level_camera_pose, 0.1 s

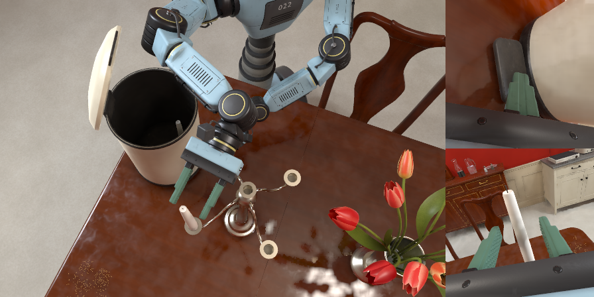R -63 682 165, -46 25 -86, -88 0 47, 55. L -31 1160 485, -72 53 -46, -70 -59 41, 0. Camera 1190, 0 92 38, 100 0 0
R484671291454525414412500547055 L492790371428553454430441541000

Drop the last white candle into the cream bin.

R481673285457526414411500545055 L492793371430555455429442540000
